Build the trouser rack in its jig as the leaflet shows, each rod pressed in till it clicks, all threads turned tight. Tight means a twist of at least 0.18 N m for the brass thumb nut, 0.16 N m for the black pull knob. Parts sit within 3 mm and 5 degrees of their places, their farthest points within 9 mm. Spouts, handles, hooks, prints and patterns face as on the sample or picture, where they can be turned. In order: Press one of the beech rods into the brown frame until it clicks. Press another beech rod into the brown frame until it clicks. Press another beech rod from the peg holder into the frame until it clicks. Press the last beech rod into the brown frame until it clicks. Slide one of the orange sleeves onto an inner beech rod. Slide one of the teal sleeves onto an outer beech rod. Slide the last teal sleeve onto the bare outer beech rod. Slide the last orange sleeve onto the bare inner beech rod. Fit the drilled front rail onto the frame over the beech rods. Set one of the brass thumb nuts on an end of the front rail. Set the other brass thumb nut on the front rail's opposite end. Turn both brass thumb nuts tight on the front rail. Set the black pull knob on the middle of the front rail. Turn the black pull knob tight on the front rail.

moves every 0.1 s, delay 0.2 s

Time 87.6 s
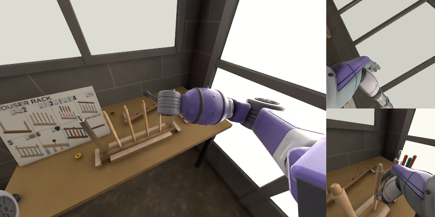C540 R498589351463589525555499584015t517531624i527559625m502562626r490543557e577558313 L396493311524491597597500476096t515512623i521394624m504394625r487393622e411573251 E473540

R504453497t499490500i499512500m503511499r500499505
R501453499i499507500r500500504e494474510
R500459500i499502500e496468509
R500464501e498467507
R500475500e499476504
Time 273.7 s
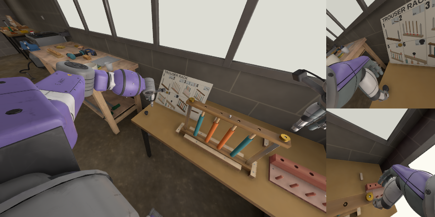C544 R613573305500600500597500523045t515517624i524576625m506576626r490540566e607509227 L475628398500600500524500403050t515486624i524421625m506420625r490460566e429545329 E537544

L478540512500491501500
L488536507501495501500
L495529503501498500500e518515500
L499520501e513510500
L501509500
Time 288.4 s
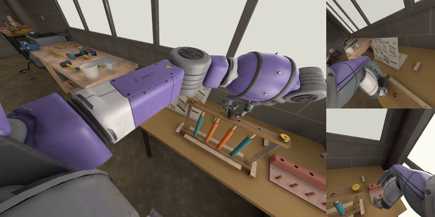C544 R615573283493595529597500523045t515517624i524576625m506576626r490540566e613518190 L575586334500600500544500410028t515475624i523432625m506431625r490460565e511531317 E537544

L498500501499555500500t499484496i499507499m500506499r500500497
L498501501499555500500i500508498
L499501501500556500500t499484496m500506498r500500497e456500518
L499501501500556500500t498484496i499508498
L499501501499553500500t498485496r500499497e470501509
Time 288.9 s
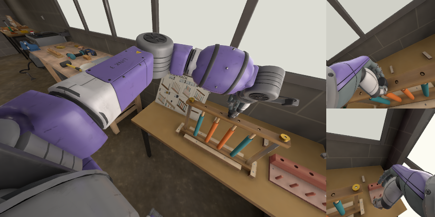C544 R615573283493595529597500523045t515517624i524576625m506576626r490540566e613518190 L574586334500600500453500412024t517472624i523434625m506433624r490459561e489527330 E537544

L499501501499547500500t498488496i499507498m500505498
L499500502500543499500t498490498i499505499m500504499r500499498e488505503
L499500502500542499500t498491498r500499499
L500500502500542499500t499490498i499506499m500505499r500499499
L500501502499540500500t499494498i500504499m500503499e512528498
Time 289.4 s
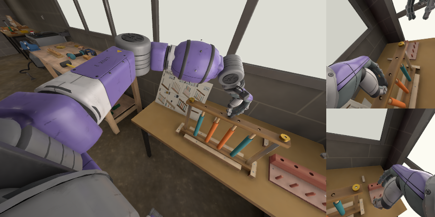C544 R615573283493595529597500523045t515517624i524576625m506576626r490540566e613518190 L574586334500600500401500489025t516472624i523433625m506432625r490458557e476529335 E537544

L500501501499535500500t500499500i500501500m500501500
L500501501499527500500t500501500i500499500m500499500r500501501
L500500501500515500500t500501500i500498500m500498500
Lt499502500i500498500m500498500
Lt499502500i500498500m500497500
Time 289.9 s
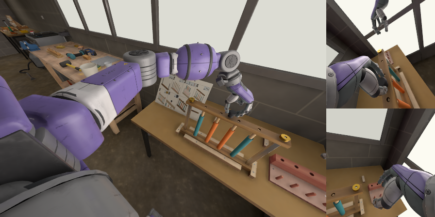C544 R615573283493595529597500523045t515517624i524576625m506576626r490540566e613518190 L574586334500600500410500544027t517474624i524432625m506432625r490458556e482537333 E537544

Lt499502500m500499500
L500500500500497500500t500502500r500500501
L500501500500487500500t499502500i500499500m500499500r500501504
L500501500500476500500r500501506
L500500500500466500500i500499500r500501506
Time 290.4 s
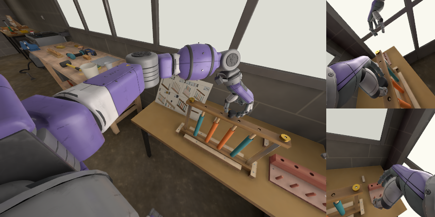C544 R615573283493595529597500523045t515517624i524576625m506576626r490540566e613518190 L574586334500600500412500547032t516476624i524429625m506429625r490458557e482538333 E537544

L500499499500460500500t500501500r500500505
L500500498500458500500t500501500r500500503
L501500499500457499500
L501500500500455500500
L501500500500451500500
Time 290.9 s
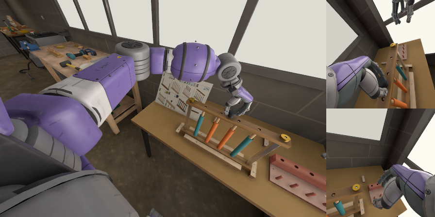C544 R615573283493595529597500523045t515517624i524576625m506576626r490540566e613518190 L574586334499600500402499482035t515478624i524428625m506428625r490460566e476530335 E537544

L501500500500446500500
L501499500500445499500
L501500500500445500500e542499482
L500500500501444501500
L500500500501444501500
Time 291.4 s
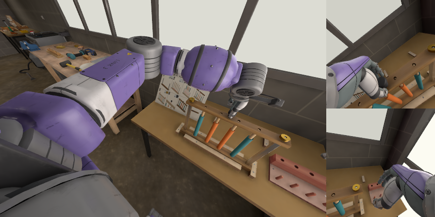C544 R615573283493595529597500523045t515517624i524576625m506576626r490540566e613518190 L574586334501600499453500412035t515478624i524428625m506428625r490460566e491529330 E537544

L500501500500444501500e545508471
L500501499499446501500t500497500i500504500m500502500
L500500499500457501500t500495500i500505500m500504500
L499500498500472501500
L499501499500496500500i500501500m500501500
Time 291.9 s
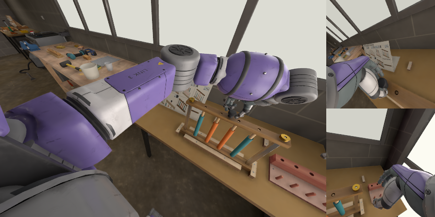C544 R615573283493595529597500523045t515517624i524576625m506576626r490540566e613518190 L574586334500600500539500408034t515478624i524429625m506429625r490460566e509532318 E537544

L500500500500519500500t501492498i499503499m500502499r500500498
L500500501500538500500t501486496i499507498m500505498r500500497e472490524
L499500501500549500500r500500497
L499500501500553500500t500486496i499508498m500505498r500500497
L499500501499556500500t500485496m500505498r500500497e454493528
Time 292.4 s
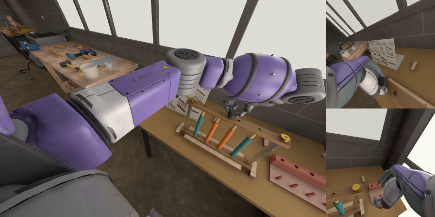C544 R615573283493595529597500523045t515517624i524576625m506576626r490540566e613518190 L575586334500600500535500406025t516473624i523433625m506432624r490460564e509532319 E537544

L499500501499556500500t500484495i499510497m500507498r500500497
L499500501500555500500r500500497e455498519
L499500501500555500500r500499497
L499500500499555500500i499509498
L499500501499550499500e475501507
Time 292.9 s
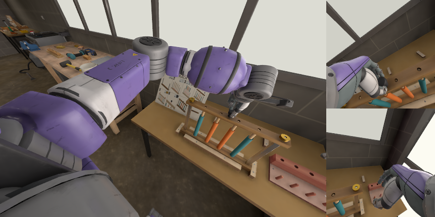C544 R615573283493595529597500523045t515517624i524576625m506576626r490540566e613518190 L574587334499600500443500418024t516473624i524433625m506433624r490460559e487529331 E537544

L500500501499545499500t499484496r500499499
L500500501500542499500
L500500501499542500500t499486496m500506498r500499499
L500500501499542500500t500489497i499507498m500504498
L500500501499537499500t500496499i500503499m500502499
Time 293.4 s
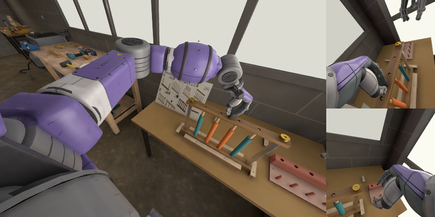C544 R615573283493595529597500523045t515517624i524576625m506576626r490540566e613518190 L574587334500600501400500491024t515472624i524433625m506433624r490458557e476531335 E537544

L500500500500530499500t500501500i500499500m500499500r500501501
L500500500500509500500t500501500i500499500
L500500500500487500500t500502500i500498500m500498500
L499500501501470500500t500502500i500498500m500498500
L499500500501461500500t500502500i500498500m500498500
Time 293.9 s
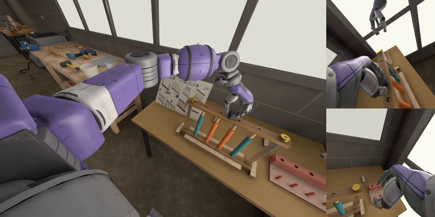C544 R615573283493595529597500523045t515517624i524576625m506576626r490540566e613518190 L574587334500600499409500542028t516475624i524432625m506432624r490458557e481538333 E537544

L500499499500458500500m500499500
L501500499499458500500i500499500
L501500500500455500500
L501500500500452500500t500501500r500501503
L501499500500447500500m500499501r500501505
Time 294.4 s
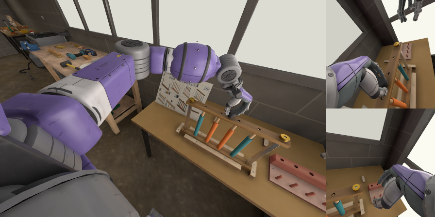C544 R615573283493595529597500523045t515517624i524576625m506576626r490540566e613518190 L574587334499600500402499479032t516476624i524429625m506430624r490458557e476531335 E537544

L501499500500446500500t499502500r500501506
L501500500501445500500i500499500r500500505e541499484
L501500500501445500500r500500504
L501500500500445500500
L500500499500444501500e546506472
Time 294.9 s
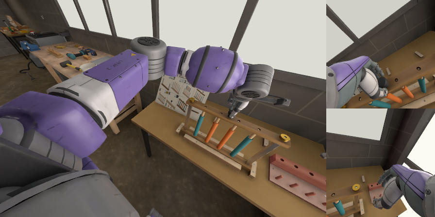C544 R615573283493595529597500523045t515517624i524576625m506576626r490540566e613518190 L574587334500600500466500406035t515478624i524428625m506428625r490460564e494529328 E537544

L499501499500444501500t500499500i500502500m500502500
L500500499500453501500t500496500i500505500m500505500
L500500498499466501500m500504500
L499501499500488501500t500496500
L499501500500512500500i499502499m500502499
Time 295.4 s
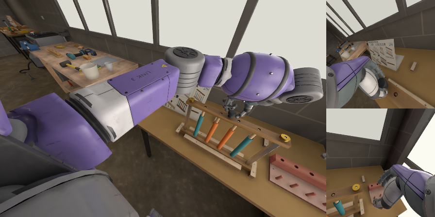C544 R615573283493595529597500523045t515517624i524576625m506576626r490540566e613518190 L574586334500600500553500415030t515476624i524431625m506432625r490460566e514533314 E537544

L499500500500533500500t501491498i499504499m500505498r500500497e475491522
L499500500500546500500
L499500500500554500500t500490498i500504499r500500497
L499500501499555500500t499489497i500505498m500505498r500500497e456492528
L499500501499555500500t499487496i499506498
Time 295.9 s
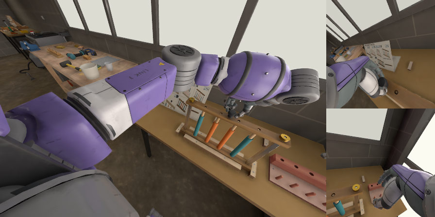C544 R615573283493595529597500523045t515517624i524576625m506576626r490540566e613518190 L574586334500600500523500403025t516474624i523433625m506434625r490460564e506531321 E537544

L499500500500556500500t499486496m499506498r500500497
L499500500500556500500t499485496i499507499m499507498r500500497e458500516
L499500501500555500500
L499500501499551499500t498485496i499509498m500508497r500499498e472501508
L499500501499546499500t498487497r500499498
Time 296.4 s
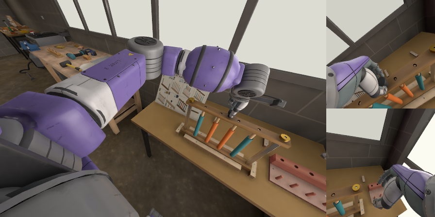C544 R615573283493595529597500523045t515517624i524576625m506576626r490540566e613518190 L574587334499600500432500427024t517473624i524433625m506434625r490460559e484529332 E537544

L500500502499543500500t498489497i499508498m500507498e492505502
L500500502500541500500t498490497i499507498m500506498r500499499
L500500502500541500500t498492498i499505499m500505499
L500500501499539500500t499496499i500502499m500502499
L500500501499533500500t501500500i500499500m500500499r500501500
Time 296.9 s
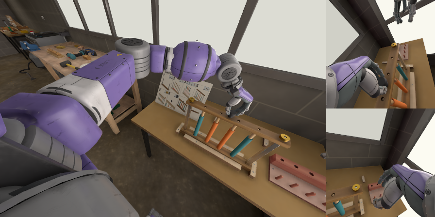C544 R615573283493595529597500523045t515517624i524576625m506576626r490540566e613518190 L574586334499600501400499509024t516473624i524433625m506433625r490458556e477533334 E537544

L500500501499523499500t500501500m500499500
Lt500501500i500499500m500499500
Lt499502500i500498500m500498500
Lt499503500i500498500m500497500
Li500498500
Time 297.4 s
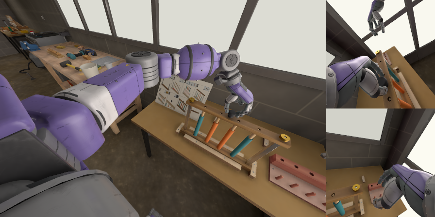C544 R615573283493595529597500523045t515517624i524576625m506576626r490540566e613518190 L574586334501600500412501548028t517474624i524431625m506432625r490459556e482538333 E537544

L500501500500493500500t499502500r500501504
L500501499500483501500m500499500r500501505
L499500500500472501500t499501500r500500507
L500500499500463500500r500500505
L500500499500460499500r500500504
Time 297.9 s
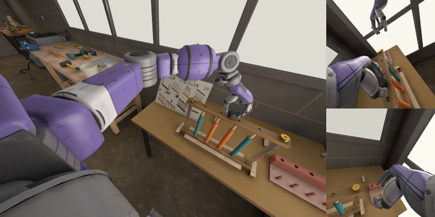C544 R615573283493595529597500523045t515517624i524576625m506576626r490540566e613518190 L574587334500600500408500538033t516477624i524429625m506429625r490460560e480537333 E537544

L501500499500457500500
L501499499500457500500
L501500500500454500500r500500501
L501500500500449499500
L501500500500445499500
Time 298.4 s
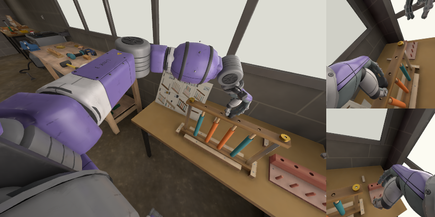C544 R615573283493595529597500523045t515517624i524576625m506576626r490540566e613518190 L574587334499600500405499469034t515478624i524429625m506428625r490460565e477529334 E537544

L501499500500444500500
L501500501500445501500
L500500500500445501500e546502476
L500500499500445501500
L500500500501445501500
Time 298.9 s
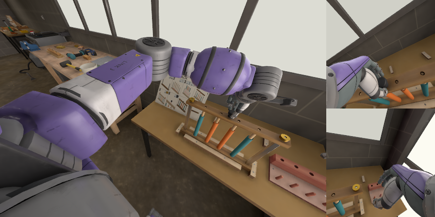C544 R615573283493595529597500523045t515517624i524576625m506576626r490540566e613518190 L574587334500600499470500405034t515478624i524429625m506428625r490460566e493529329 E537544

L500502499500450501500t500496500i500504500m500504500
L500501499500461501500
L499501499m500504500
L499500499500505500500t500497500i499500500m500500499e496496504
L499500500500527500500t501491498i499503499m500503499r500500497e480491520
